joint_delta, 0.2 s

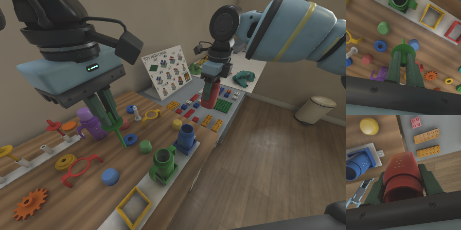R joints 141 33 -98 83 106 -97 6, 565 -194 1052, 1 -2 -100, 69 -72 2, 54. L joints 154 31 -92 110 -56 95 -41, 393 102 1123, 1 0 -100, -86 52 -1, 11. Torso joints 382. Base. Head -7 43. Camera 206 -10 1289, 73 -9 -68, -12 -99 0

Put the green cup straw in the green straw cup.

R500500500500500500500495 L489409523477502477518498 B500500500
